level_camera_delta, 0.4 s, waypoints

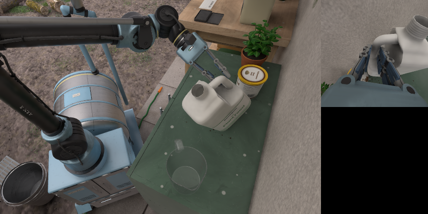R 150 464 456, 67 46 -58, -71 62 -32, 24. Camera 712, -8 80 60, 100 9 0

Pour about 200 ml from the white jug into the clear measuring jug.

R479508480499493503476
